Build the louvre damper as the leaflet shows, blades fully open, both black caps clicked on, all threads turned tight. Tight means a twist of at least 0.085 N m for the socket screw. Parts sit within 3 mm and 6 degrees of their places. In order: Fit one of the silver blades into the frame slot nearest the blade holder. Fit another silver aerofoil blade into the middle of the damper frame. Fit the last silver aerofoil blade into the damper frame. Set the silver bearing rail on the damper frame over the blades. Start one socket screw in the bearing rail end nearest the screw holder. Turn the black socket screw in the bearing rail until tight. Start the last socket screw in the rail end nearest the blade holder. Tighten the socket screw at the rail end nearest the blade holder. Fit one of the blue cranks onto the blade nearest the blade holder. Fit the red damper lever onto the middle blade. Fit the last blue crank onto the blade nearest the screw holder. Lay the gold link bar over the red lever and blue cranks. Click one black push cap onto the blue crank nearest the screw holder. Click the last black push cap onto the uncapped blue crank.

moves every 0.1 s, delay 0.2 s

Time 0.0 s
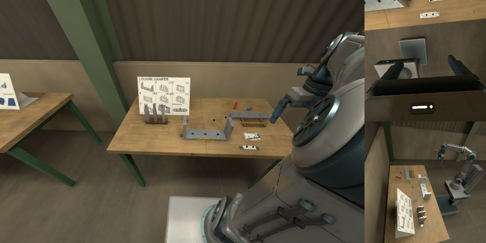C544 R601580332500600500600500496110e543521264

hold
B502500504
B505500516
B511500533
R499500501 B516501550
B521501563
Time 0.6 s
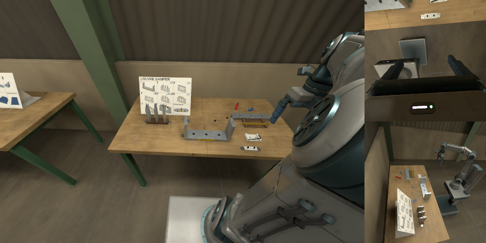C544 R601580332500600500600500496110e543521264

B524502571
R499500501 B526502575
B526502576
B525502571
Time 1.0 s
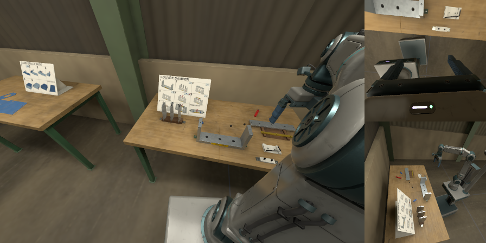C544 R600580332500600500600500496110e543521262

B522501564
B518501553
R501500499 B513501539
B508500523
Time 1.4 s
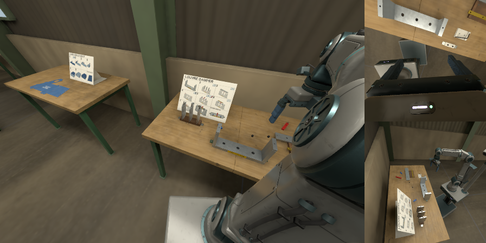C544 R600580332500600500600500496110e543521264

B506500504
R501500498 B514500486
B529499469
B545498454
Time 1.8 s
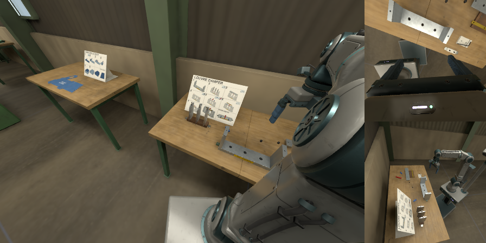C544 R601580332500600500600500496110e543521264

R501501503 B556497445
B559497443
B556497446
B547498455
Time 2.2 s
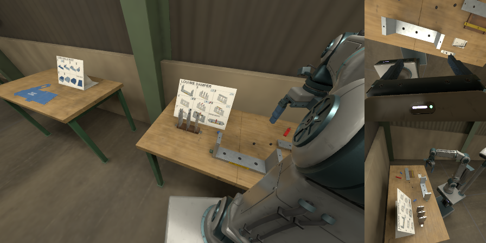C544 R601580332500600500600500496110e543521264

B533499469
B516500486
R499499498
hold
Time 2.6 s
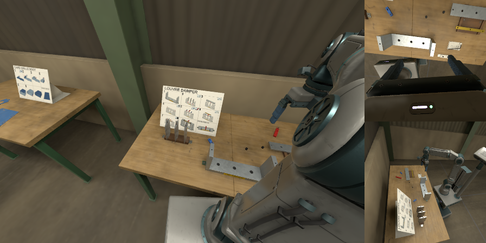C544 R601580331500600500600500496110e543521263

hold
hold
hold
hold
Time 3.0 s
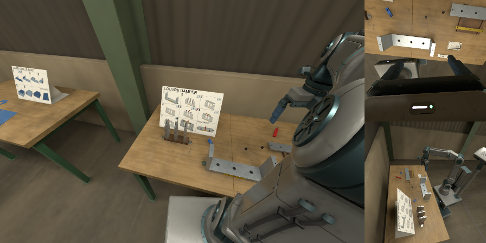C544 R601580332500600500600500496110e543521264

R490501505500501500496
R479502511500502500488
R465507517500502500500
R457512521500502500492
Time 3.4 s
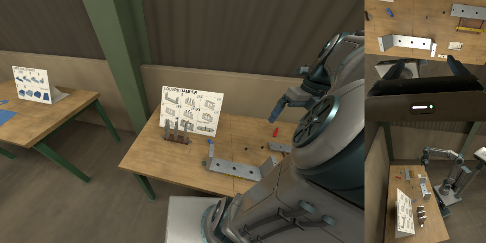C544 R598580333500600500600500495098e543521264

R453516523500503500500
R452517524500503500493
R453517524500503500500
R453518523500503500492
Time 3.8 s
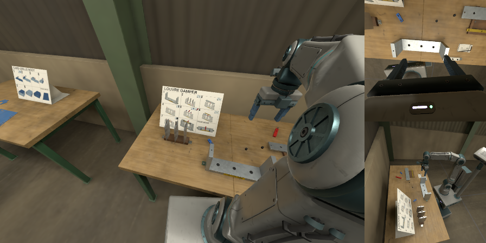C544 R581585341500600500600500491083e541521262

R453518523501503501500
R452519523501503501492
R453518524500503500500
R453519524500503500493
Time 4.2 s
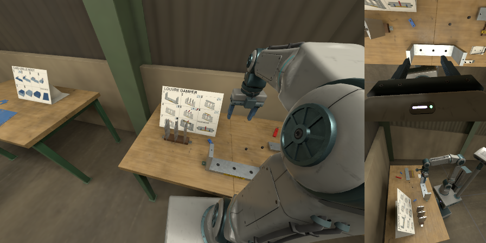C544 R562592351500600500599500487067e541521265

R453519524500503500500
R453519523500503501492
R453519524501503500500
R454519524501503500493
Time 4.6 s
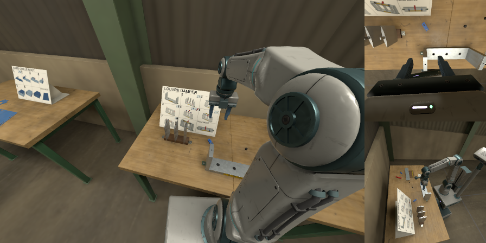C544 R542600360500600500598500482052e541521273

R453520523501503500500
R454520523500503501491
R454522523500503501500
R458522522
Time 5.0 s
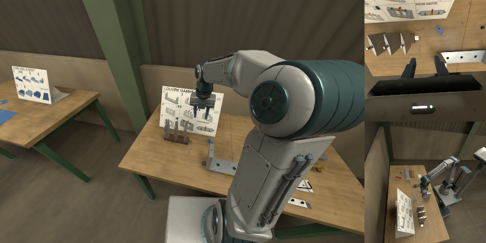C544 R525607369501600500598499479045e541524285

R470523515501502500500
R484521508
R495514502
hold
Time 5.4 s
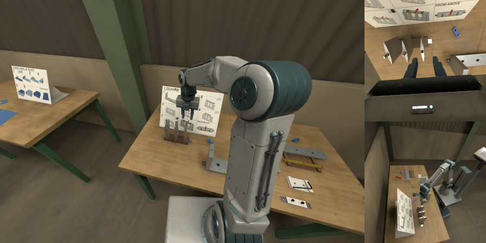C544 R508617377500600500597500475036e538528298

hold
hold
hold
R499509500
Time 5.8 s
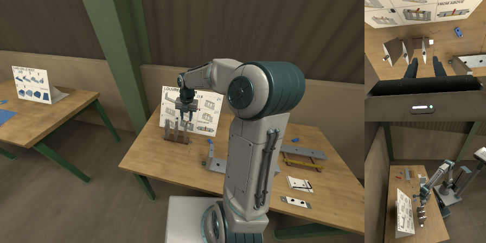C544 R507620377500600500597500475036e538529300

R497519500500500501500
R498530500
R499536500
R500538500
R500537500
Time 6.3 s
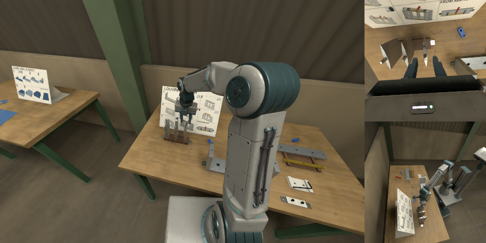C544 R507625377499600500597501475036e538530303

R500529500
R500520500
R500510500
hold
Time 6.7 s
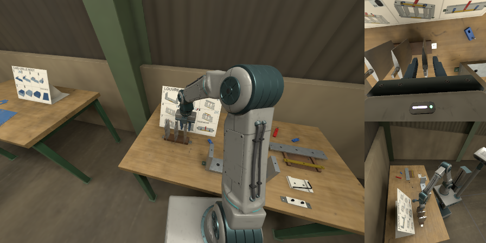C544 R507641377499600500597501475036e537533309

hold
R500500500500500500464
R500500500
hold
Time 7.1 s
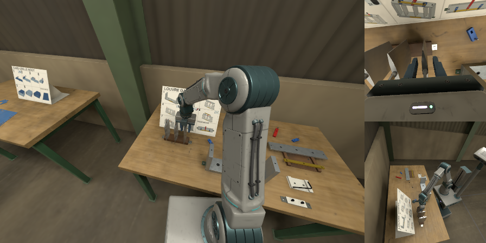C544 R507644377499600500597501475036e537534311

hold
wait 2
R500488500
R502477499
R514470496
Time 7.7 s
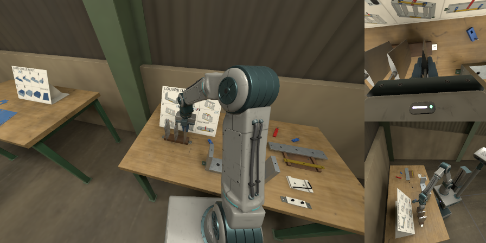C544 R507644377499600500597501475011e537534311

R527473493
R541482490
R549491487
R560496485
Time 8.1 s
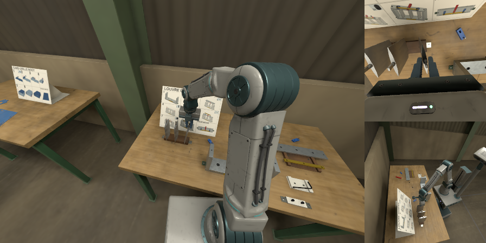C544 R512634376499600500597501475014e539530304

R575498480
R588502475
R507501500500500501500 B500500500
hold
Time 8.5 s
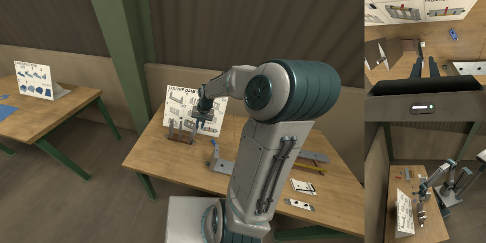C544 R534629372495600503597505477023e555526294

R501509507498500502500
R523502498
hold
R478501503499499497500
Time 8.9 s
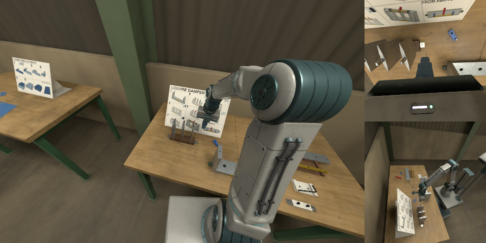C544 R537629372492600504597508475000e557526294

hold
R466505500
hold
R513497499
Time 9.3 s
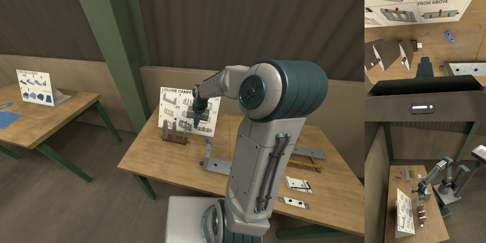C544 R519631374494600503597507477000e538528297

R527499499
R522500500
hold
hold
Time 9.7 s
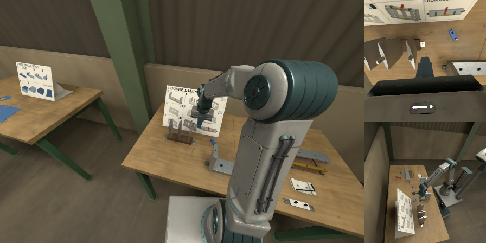C544 R527630373494600503597507477000e546527296

hold
hold
hold
R501489500500500501510
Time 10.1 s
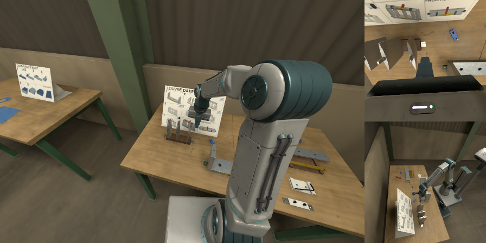C544 R524630373495600503597506477000e545527296

R489478502500498501530
R483467506500496504500
R477467510500494506506
R476484509500494505500
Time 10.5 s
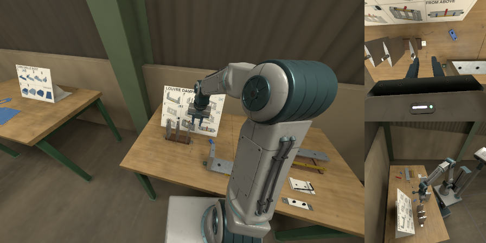C544 R521624374493600503597507479030e543527295

R485503505500496503500
R496510502500498502500
hold
hold
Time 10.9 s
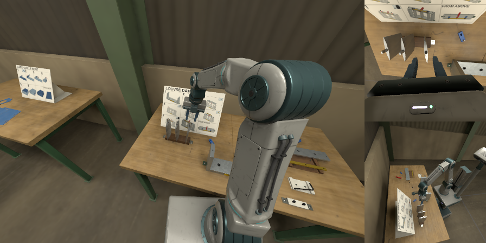C544 R514620377487599502598513485036e542527296

R500500500
hold
R499504500
R499511500
R497521500
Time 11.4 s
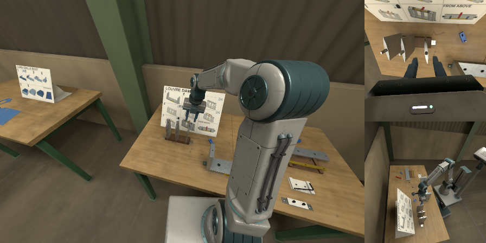C544 R513620377486599502598514486036e542527297

R496530501500500499500
R496535501
R498536501
R499530500
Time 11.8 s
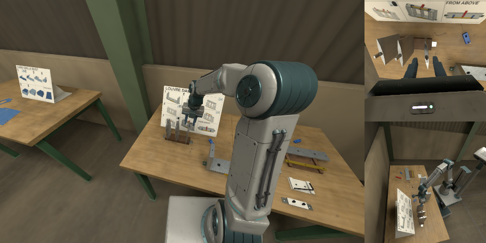C544 R512630377487599502598513486036e542529300

R499523500
R500515500
R501509500
R501504500
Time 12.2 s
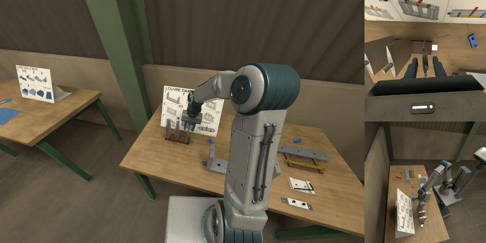C544 R511641377487599502598513486036e542532306

hold
hold
R500500500500500500464
hold
hold
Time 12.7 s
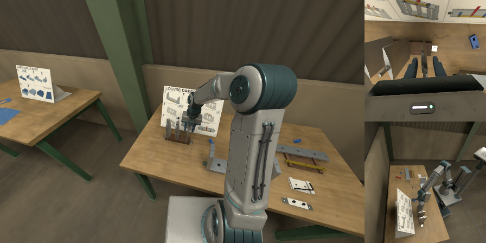C544 R512643377487599502598513486036e542532308

hold
hold
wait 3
R500488499
R500475499
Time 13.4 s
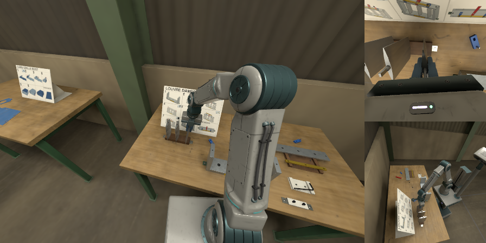C544 R512643377487599502598513486011e542532308

R500459499
R502452499
R513457497500501499500
R526469494
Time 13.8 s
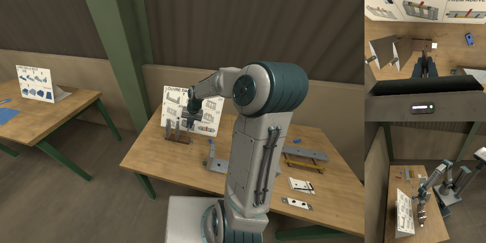C544 R512632377487599502598513486011e542530303

R541488491499502498500
R550501489499502498500
R554509487499503498500
R554510486500502498500
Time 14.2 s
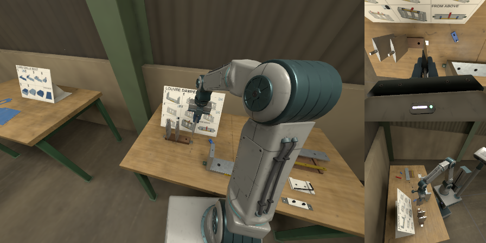C544 R524622375489599502598511484011e543526294

R553511483500502497500
R551511478500502497500
R545510470499503497500
R536508462499503497500
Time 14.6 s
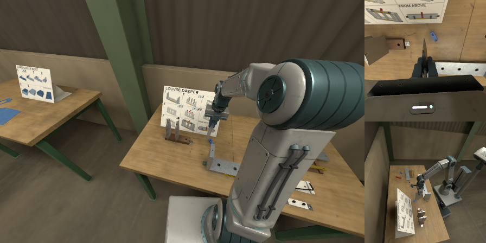C544 R545626368492600502598508481011e547525289

R520506454499503496500
R505504448499503497500
R493503446499502497500
R489504449499502498500
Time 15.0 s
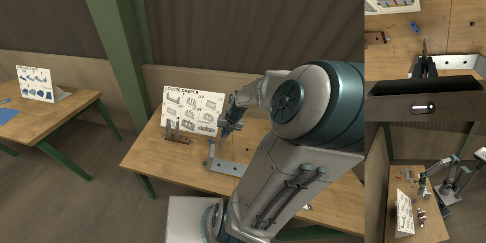C544 R558629352497600502597504477011e546523280

R491509462499502498500
R494513477
R497510490
hold
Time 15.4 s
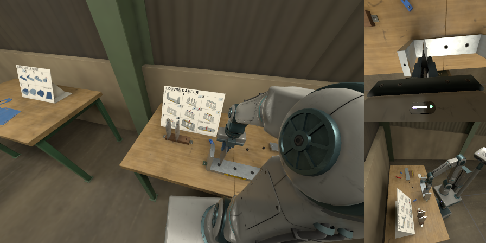C544 R554632334500600501596501474011e540521264

hold
hold
hold
R500505500
R500510500
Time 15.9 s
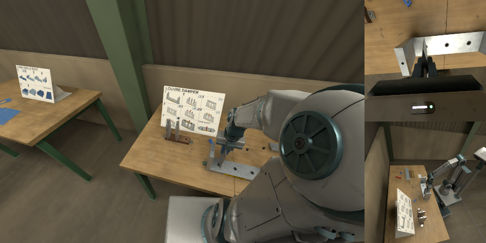C544 R554634332500600501597501474011e539521263

R501511500
R501507500
R500505500
R500506500
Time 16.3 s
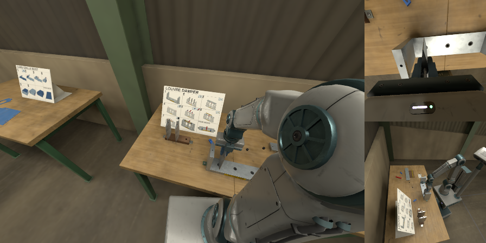C544 R554637332500600501597501474011e540521265

R500508500
R500509500
R500509500
R500509500
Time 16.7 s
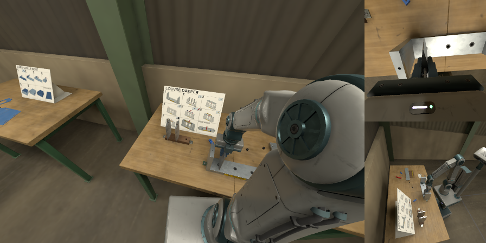C544 R554639332500600501596500474011e541521268

hold
R500502500
hold
hold
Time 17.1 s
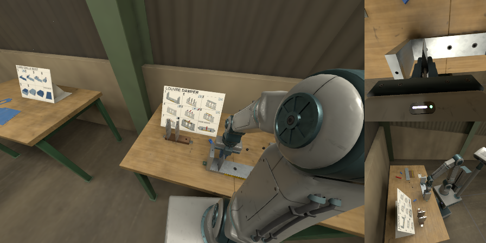C544 R554643332500600501596501474011e542521270

R500501500500500500525
hold
hold
hold
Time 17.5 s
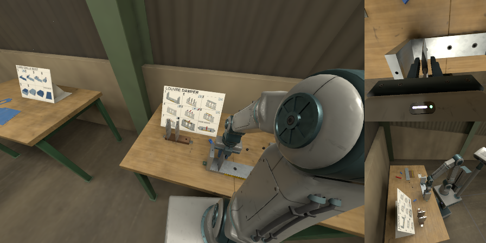C544 R554643332500600501596500474037e542521270

R500494500
R500483500
R500468500
R500455500
R493452506
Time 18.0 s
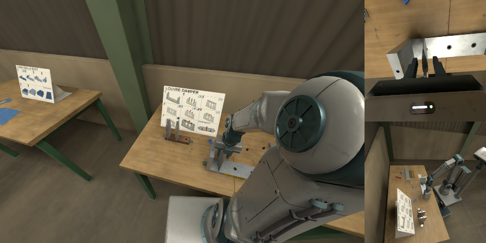C544 R554640332500600501596501474036e541521268

R481458515
R469470526
R462482532
R459491535
